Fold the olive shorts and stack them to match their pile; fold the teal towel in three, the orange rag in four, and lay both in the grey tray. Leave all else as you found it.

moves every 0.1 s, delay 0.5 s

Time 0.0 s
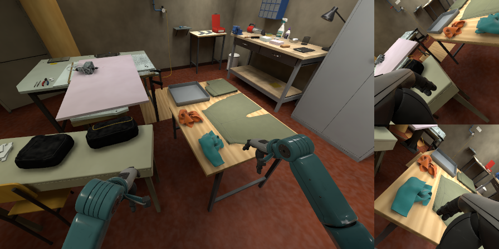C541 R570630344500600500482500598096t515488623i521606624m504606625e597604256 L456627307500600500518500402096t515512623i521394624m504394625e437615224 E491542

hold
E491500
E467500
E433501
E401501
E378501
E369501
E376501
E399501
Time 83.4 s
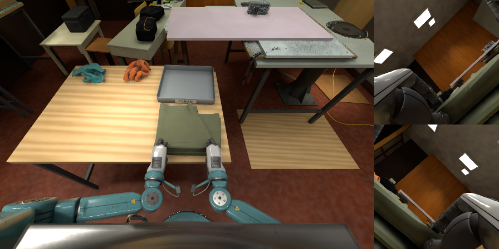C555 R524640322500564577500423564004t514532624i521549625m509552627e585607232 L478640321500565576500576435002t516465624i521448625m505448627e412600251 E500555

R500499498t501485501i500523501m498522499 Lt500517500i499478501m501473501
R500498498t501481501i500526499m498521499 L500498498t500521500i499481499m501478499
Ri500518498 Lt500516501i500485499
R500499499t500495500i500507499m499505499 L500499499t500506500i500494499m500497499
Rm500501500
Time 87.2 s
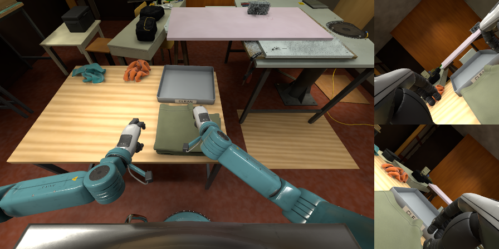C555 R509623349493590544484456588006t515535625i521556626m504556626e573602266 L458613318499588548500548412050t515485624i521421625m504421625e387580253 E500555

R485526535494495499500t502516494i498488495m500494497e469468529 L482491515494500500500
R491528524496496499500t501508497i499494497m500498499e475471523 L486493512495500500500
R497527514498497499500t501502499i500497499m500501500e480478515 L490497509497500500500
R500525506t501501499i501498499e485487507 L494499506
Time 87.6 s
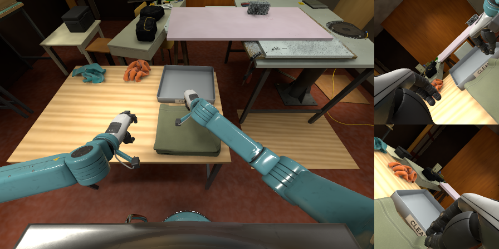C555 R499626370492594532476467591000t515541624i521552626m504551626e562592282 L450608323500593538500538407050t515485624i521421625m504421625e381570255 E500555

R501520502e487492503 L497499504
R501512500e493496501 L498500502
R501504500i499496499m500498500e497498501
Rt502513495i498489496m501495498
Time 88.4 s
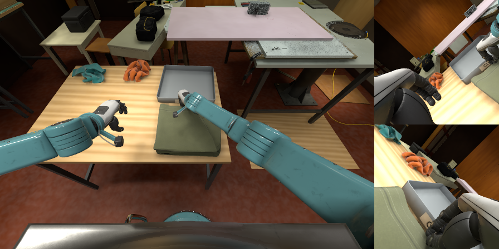C555 R495642381492596525470474592000t515541623i522551625m504550624e547578292 L442606329500595531500531405050t515485624i521421625m504421625e378564256 E500555

R509502501
R512502501
R513501500e517502502
R514502500
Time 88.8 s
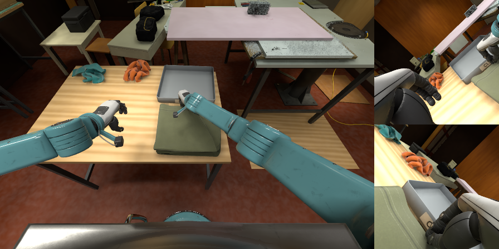C555 R495642381492596525470474592000t514545622i522549625m504547624e547578292 L442606329500595531500531405050t515485624i521421625m504421625e378564256 E500555

R515502500
R514502500
R514502501
R512503501
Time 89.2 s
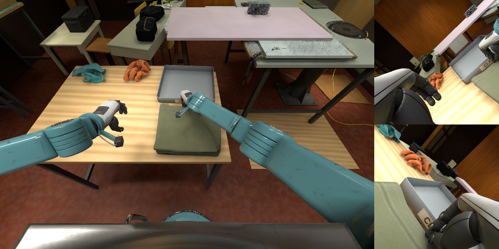C555 R499643382492596525470474592000t513546622i522548625m503546623e552579292 L442606329500595531500531405050t515485624i521421625m504421625e378564256 E500555

R509504500
R506505500
R504505500499500500500
hold
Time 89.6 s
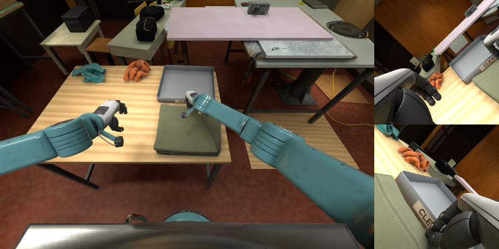C555 R505644382492596525470474592000t513546622i522548625m503546623e558580293 L442606329500595531500531405050t515485624i521421625m504421625e378564256 E500555

hold
hold
R503494499t505521489i497483491m502496497
R504482497t503500499i499503500m501509501
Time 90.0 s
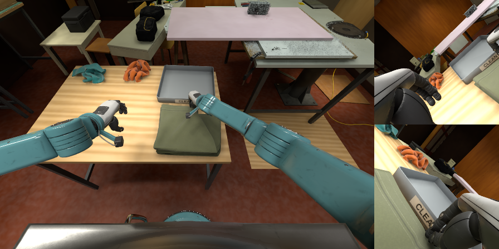C555 R507644382492596525470473591000t513546622i522549625m503546623e559580293 L442606329500595531500531405050t515485624i521421625m504421625e378564256 E500555

R506471494500501500500t502477502i500523502m499526503
R508465490500502500500t501470503i501528500m500529502
R514467484500504500500t500472503i500523500m501522501
R520470479500505500500t500484500i499513498m501512499e538501492
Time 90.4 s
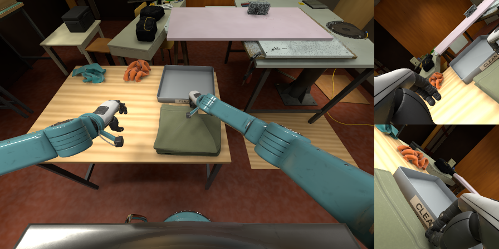C555 R507644382491597525469474592000t513546622i522549625m503546623e560580293 L442606329500595531500531405050t515485624i521421625m504421625e378564256 E500555

R526473473500505500500i499505499e541500488
R529476469500505500500m500502500e541501485
R531478467499505500500t500499500
R532481467499505500500
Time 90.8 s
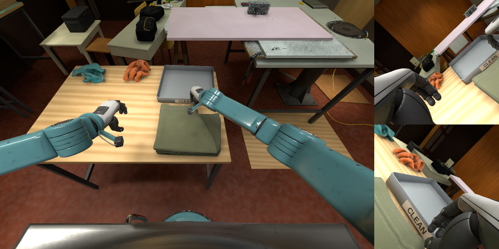C555 R511632379492597525472474592032t515525625i522571626m503572626e573581291 L442606329500595531500531405050t515485624i521421625m504421625e378564256 E500555

R531482468500505500500
R530484469501505500500
R529485469501506500500
R529486469501506500500
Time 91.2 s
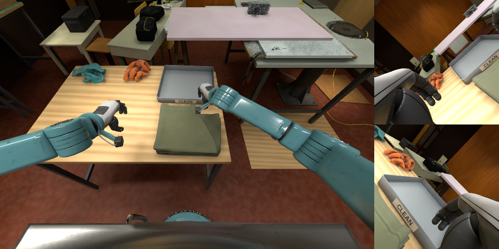C555 R522621367494596526479473594050t515515624i521579625m504579625e590581285 L442606329500595531500531405050t515485624i521421625m504421625e378564256 E500555

R530487469501506500500
R530488469501506500500e528488477
R528491472501506500500e526487478
R525493475501505500500
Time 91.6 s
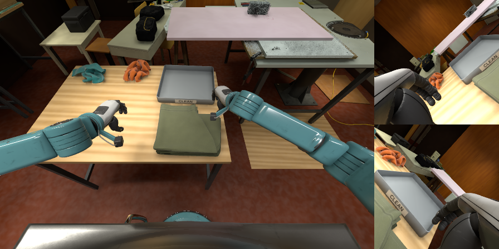C555 R537612352496596528487472595050t515514624i521579625m504579626e604581276 L442606329500595531500531405050t515485624i521421625m504421625e378563256 E500555

R520495480501504500500
R515497486501503500500
R508499493500502500500
hold
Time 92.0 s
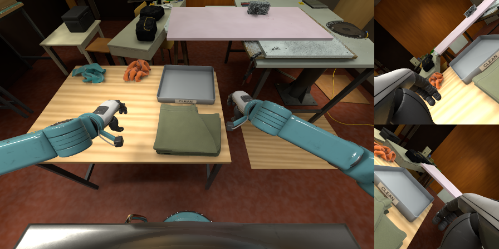C555 R550607340498595530495470595050t515514624i521579625m504579626e616577267 L442606329500595531500531405050t515485624i521421625m504421625e378563256 E500555

hold
hold
B500501500
B501504500
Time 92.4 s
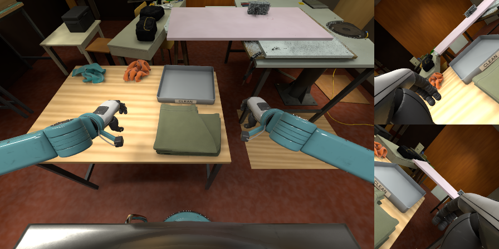C555 R556606334499595531499469595050t515514624i521579625m504579626e622573260 L442606329500595531500531405050t515485624i521421625m504421625e378563256 E500555

B502509500
R499500500 B504516500
B506523500
B508529500
B510535500
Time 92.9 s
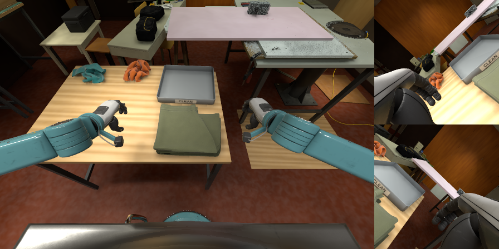C555 R556606334499595531500469595050t515514624i521579625m504579626e621573261 L442606329500595531500531405050t515485624i521421625m504421625e377564256 E500555

B511541500
B512546500
B513550500
B514555500
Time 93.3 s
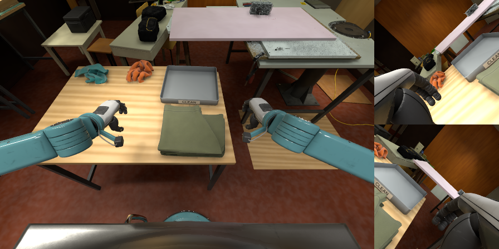C555 R556606334499595531500469595050t515514624i521579625m504579626e620573261 L442606329500595531500531405050t515485624i521421625m504421625e376564256 E500555

B516559499
B517562499
B517565500
B517567500
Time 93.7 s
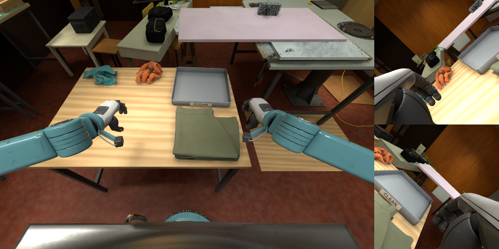C555 R556606334499595531500469595050t515514624i521579625m504579626e619573261 L442606329500595531500531405050t515485624i521421625m504421625e375564256 E500555

B518569500
B518570500
B519570500
B519569500
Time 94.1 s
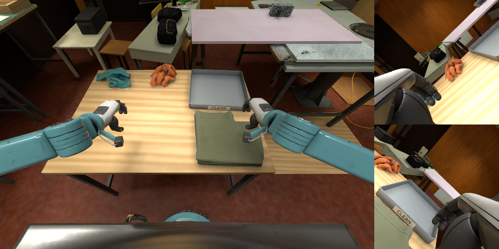C555 R556606333499595531500469595050t515514624i521579625m504579626e618573261 L442606329500595531500531405050t515485624i521421625m504421625e374564256 E500555

B518568500
B517567500
B517565499
B516561499
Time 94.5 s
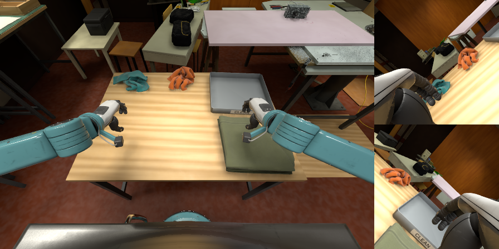C555 R556606333500595531500469595050t515514624i521579625m504579626e618573261 L442606329500595531500531405050t515485624i521421625m504421625e374563256 E500555

B515558500
B514554500
B513550500
B512545500
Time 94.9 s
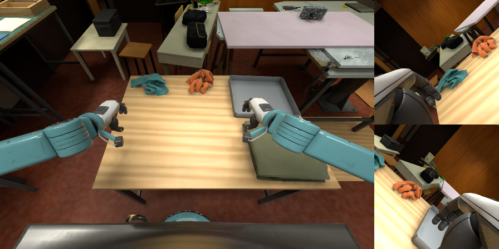C555 R556606333500595531500469595050t515514624i521579625m504579626e618573261 L442606329500595531500531405050t515485624i521421625m504421625e374563257 E500555

B511539500
B509533500
B507527500
B505521500
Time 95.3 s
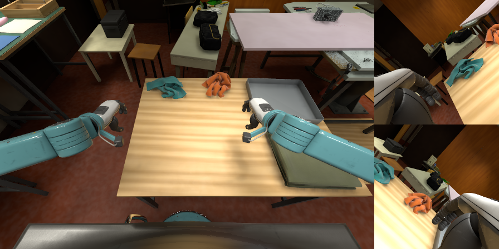C555 R556606333500595531500469595050t515514624i521579625m504579626e619573261 L442606329500595531500531405050t515485624i521421625m504421625e375563256 E500555

B504515500
B502508500
hold
hold
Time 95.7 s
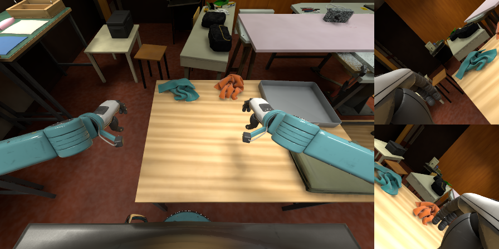C555 R556606333500595531500469595050t515514624i521579625m504579626e621573261 L442606329500595531500531405050t515485624i521421625m504421625e377563256 E500555

R497495508500499500500t500503500i500498500m500497500 L504495509t500497500i500502500m500502500
R492490519t500505500i500495500m500495500 L507490521499501500500m500501500
R488485530499498500500t500505500m500495500 L510485532497501500500t501486498i500509499m500504499
R486481536499497500500t500504500i500496500m500495500 L513481538497501500500t500497500i500503500m500504500
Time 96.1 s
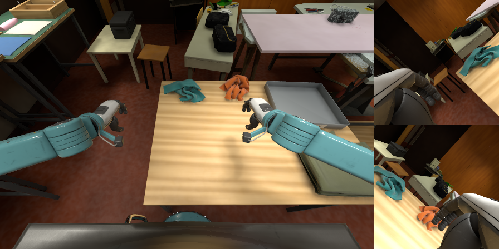C555 R556606333500595531500469595050t515514624i521579625m504579626e622573260 L443606329500595531500531405050t515485624i521421625m504421625e378563255 E500555

R484478538499497500500t500501500i500500501m500499500 L515478541497501500500t500490498i500507499m500504499
R484478539499497500500t500508499i500495500m500497499 L515478542498501500500t499504501i500498501m500501501
R484479539t500501500i500498500m500499500 L515478543498502500500e523492534
R484479539500497500500t500506499i500495499m500497499e478489530 L515478542498502500500
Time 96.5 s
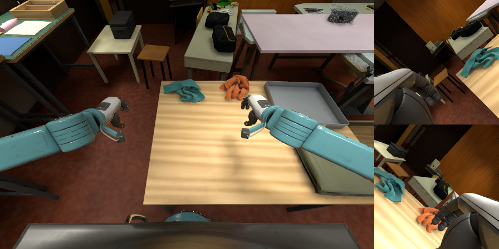C555 R554603339499595531499469595044t515517624i521576625m504576626e618574266 L444603335500595530500530405046t515483624i521423625m504422625e381565262 E500555

R484479538500497500500t500499500i499500500m500500501e478486529 L514478542498501500500i500499500
R485478538500497500500i500501500m500501500 L514479542498501500500
R484479539500497500500i500501500m500501500 L514479542498501500500
R484478539500497500500 L515478542498501500500
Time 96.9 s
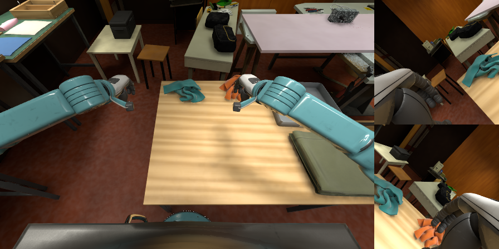C555 R547594355498596529494471596035t515522624i521573626m504572625e608573280 L450594352500597526498526403035t515477624i521428625m504426625e390564276 E500555

R484478539500497500500 L515479542498501500500
R484479539500497500500 L514479542498502500500
R484479539500498500500 L514479542498502500500
R485479538500498500500 L514479542498501500500
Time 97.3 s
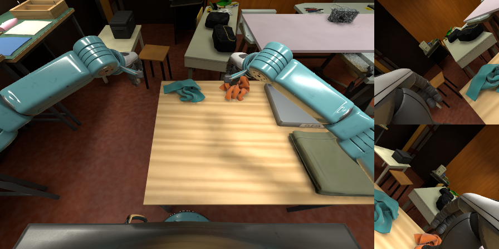C555 R539584373497596527490472596034t515523624i521572625m504572625e597566292 L457584372501598521496521402040t515480625i521426626m504425626e402558289 E500555

R487481534500498500500 L513481538
R489484529500498500500 L511484533499501501500
R491488523501498500500 L508488525
R493491517 L506492517500500500500
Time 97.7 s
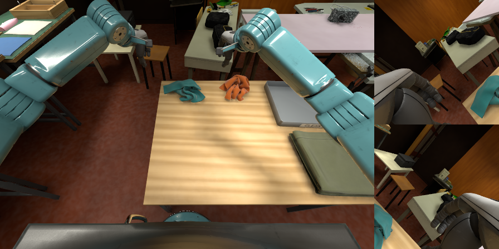C555 R533576387496596526486474595034t515522624i521571625m504572625e583558301 L462576388501598517494517402040t515480625i521426626m504425626e419550300 E500555

R496495510 L503496510
R498497504500500500500 L501499504500500501500
L499500501
hold
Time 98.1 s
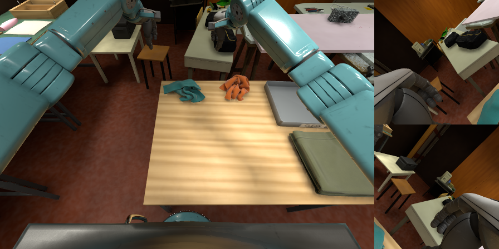C555 R527569401496597525483475595034t515522624i521571625m504572625e570547306 L467569402501599514492514401040t515480625i521426626m504425626e440536306 E500555

R500501500
hold
hold
R500501501
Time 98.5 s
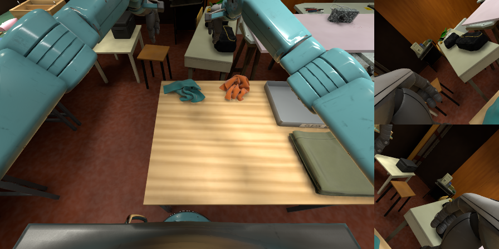C555 R525567404495597525482474595034t515522624i521571625m504572625e566544307 L468567406501599513492513401040t515480625i521426626m504425626e450530305 E500555

hold
hold
hold
hold
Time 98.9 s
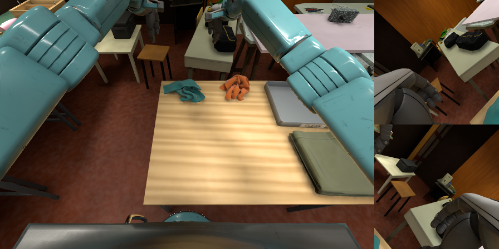C555 R525567404495597525482474595034t515522624i521571625m504572625e566544307 L468567406501599514492514401040t515480625i521426626m504425626e450530305 E500555

R500503501 L500501502
R500508501 L500507502e505505501
R500515501e500517501 L501515503e497518503
R500516501e500524502 L501518501e486533506
R500526500e501533504 L499526500e482544508
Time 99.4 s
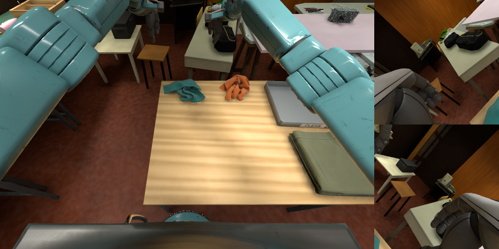C555 R525567404495597525482474595034t515522624i521571625m504572625e566544307 L468567406501599514492514401040t515480625i521426626m504425626e450530305 E500555

R500528502e502533504 L499528502e486541507
R500524501e502529504 L500524501e490534506
R500519499e502526505 L501519500e492531506
R500518500499500500500e503526505 L500517500e493530506
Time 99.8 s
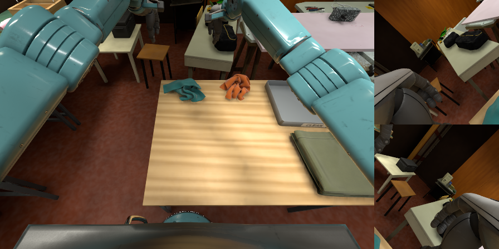C555 R525568404495597525482474595034t515522624i521571625m504572625e566548307 L468568406501599514492514401040t515480625i521426626m504425626e448535306 E500555

R500523501e503529505 L500522500499500499500e493533506
R500522501e503530506 L500522500e493533506
R500521500e503531505 L500522500e493533506
R500521500e503530505 L500522500e494532506
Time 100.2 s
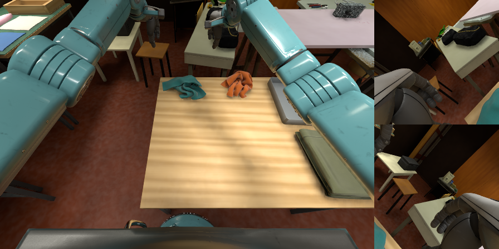C555 R525570401495597525482474595034t515522624i521571625m504572625e567552305 L468570403501599514492514401040t515480625i521426626m504425626e443542305 E500555

R500521500e503529505 L500522500e495531506
R500520500e503528505 L500520500e496529506
R500519500e502527506 L500519500e496528506
R500520500e502528506 L500520500e496529506
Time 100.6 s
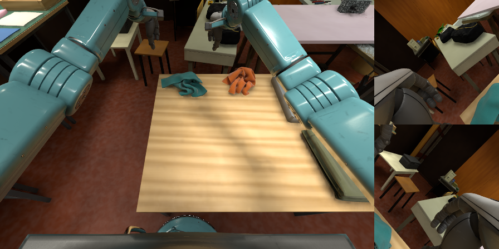C555 R525570396495597525482475595034t515522624i521571625m504572625e568554303 L468569398502599513492513401040t515480625i521426626m504425626e440546303 E500555

R500521500e502529506 L500521500e497530506
R500521500e502529506 L500520500e497529507
R500519500e502528506 L500519500e497529507
R500520500e501529506 L499520500e497530507
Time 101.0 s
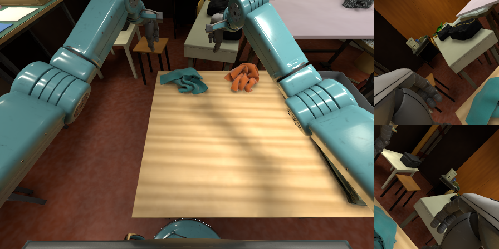C555 R526570392495597525483475595034t515522624i521571625m504572625e569559301 L468570394502599513492513401040t515480625i521426626m504425626e438551301 E500555

R500521500e501530506 L500521500e498530507
R500521500e501530506 L500521500e498530507
R500519500e500530506 L500520500e499530507
R500518499e500529506 L500518499e499530507
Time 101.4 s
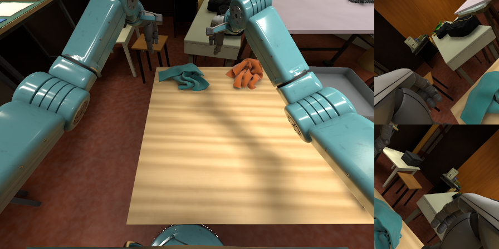C555 R526569388495597524482475595034t515522624i521571625m504572625e570562299 L468569390502599513492513401040t515480625i521426626m504425626e436555299 E500555

R500515499501500500500e499528507 L500515499e500528508
R500509500e498522507 L500510499501500501500e501522507
R499504499e497512504 Le502513504
Re497504501 L501499499
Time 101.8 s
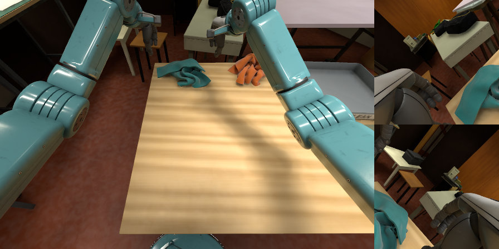C555 R526568383495597525483475595034t515522624i521571625m504572625e570565297 L468568385501599513492513401040t515480625i521426626m504425626e435558297 E500555

R500499499
L500501500
hold
hold
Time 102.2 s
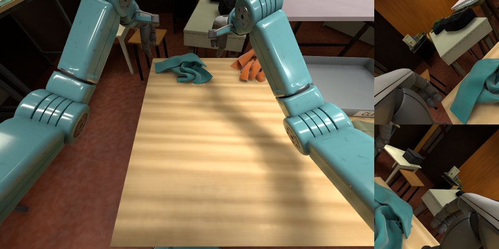C555 R526565377495597525482474595034t515522624i521571625m504572625e570565294 L468565379501599514492514401040t515480625i521426626m504425626e436559295 E500555

R500497500 L500497500
R500489499501500500500e492493496 L500489499e508492496
R500480499e486485492 L500480499501500500500e513483492
R500477498e485479490 L500477498e513477490
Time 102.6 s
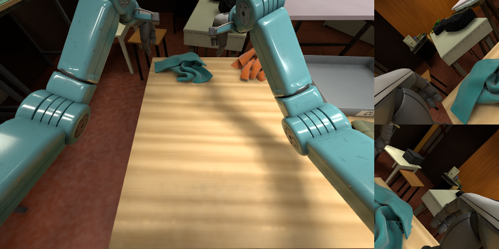C555 R526565377495597526482474595034t515522624i521571625m504572625e569565294 L468564379501599514492514401040t515480625i521426626m504425626e436559295 E500555

R500485500e487481491 L500485500e511479492
R500496502499500500500e489490494 L500496502499500500500e510488495
R500502502e492499497 L500502502e507498498
L501503501
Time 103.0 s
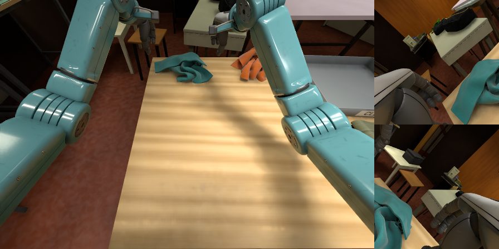C555 R526563378495596526482473595034t515522624i521571625m504572625e566564294 L468563380501599514492514401040t515480625i521426626m504425626e439557295 E500555

hold
hold
R500500500t500498500i500501500m500501500 L500500500
R498505503502501500500t500497500i500503500m500503500e504501499 L500507502502499500500e494505498
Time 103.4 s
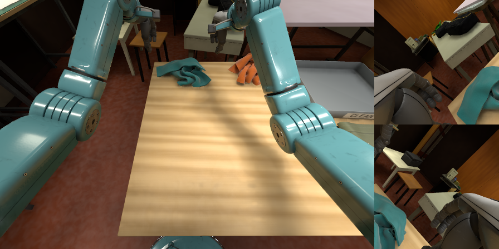C555 R526565383495597526482474595034t515522624i521571625m504572625e562567296 L468565384501599514492514401040t515480625i521426626m504425626e443559297 E500555

R495510507505502500500e507503498 L501514504505499499500e489511496
R492516510507504500500e508507497 L503522506508499499500e484518493
R491521512509505501500e506510495 L504528507510499499500e482520491
R491524512510505501500e505511494 L504531507511498499500e484521489
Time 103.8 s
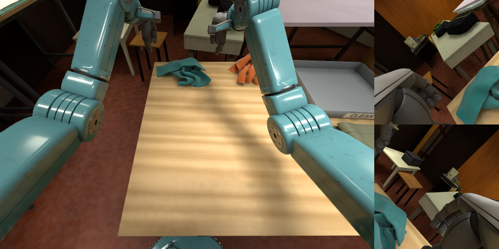C555 R526565382495596526482474595034t515522624i521572625m504572625e562567295 L468565384501599514492514401040t515480625i521426626m504425626e443559296 E500555

R491524511511504501500e504511493 L504530507512498499500e491522487
R491526510511504501500e499514492 L504531507512499499500
R492527510510504501500 L503532508511499499500
R492528509509503501500 L503531508510498499500
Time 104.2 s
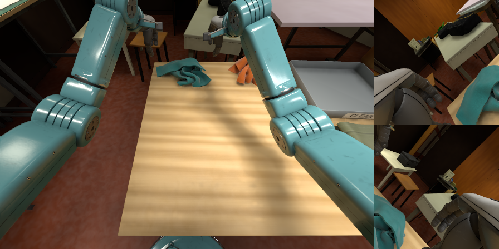C555 R523570386496594533486467593040t515520624i521574625m504575625e564569294 L469572387501597523493523403040t515480625i521426626m504425626e437565294 E500555

R493527508507503501500 L503529508508499499500
R495526507 L503527507
R495524506 L502523507
R497519504 L502518505
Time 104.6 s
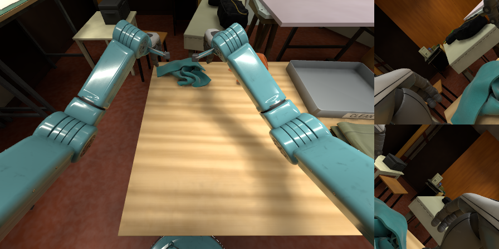C555 R520581391497588547493453588040t515520624i521574625m504575625e564574291 L471585390501592539496539408040t515480625i521426626m504425626e435574289 E500555

R498514502 L501513504
R499507501 L500507502
R500503501
hold
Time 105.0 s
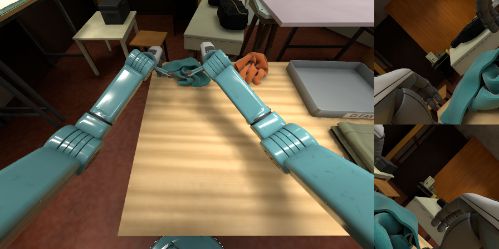C555 R517591395498584554497446584040t515520624i521574625m504575625e560578289 L472596394502589546497546411040t515480625i521426626m504425626e438578286 E500555

hold
hold
hold
R500499500
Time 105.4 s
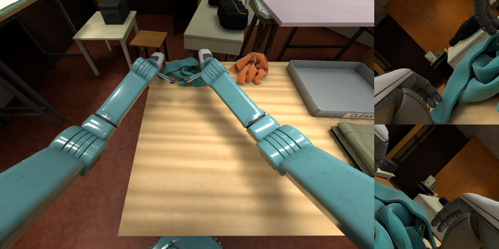C555 R516596396498584554497446584040t515520624i521574625m504575625e558578288 L472601395502588547497547412040t515480625i521426626m504425626e439578286 E500555

L499500500
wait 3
R500500503 L501500503
R500500506 L501501506
R500500507 L501501507
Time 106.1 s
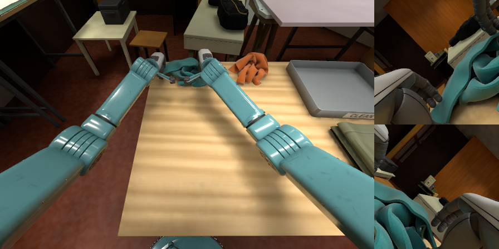C555 R516596396498584554497446584040t515520624i521574625m504575625e558578289 L472601395502589547497547412040t515480625i521426626m504425626e439578286 E500555

R499500507 L500501506
R499500507 L500500506
R500500507 L500501506
R500500505
hold
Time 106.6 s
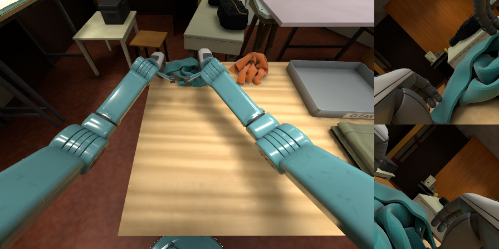C555 R516596397498584554497446584040t515520624i521574625m504575625e557576290 L472601397502589546497546411040t515480624i521426626m504425626e440577287 E500555

hold
hold
hold
Rt500504500i500497500m500497500 L500500501t500496500i500505500m500505500
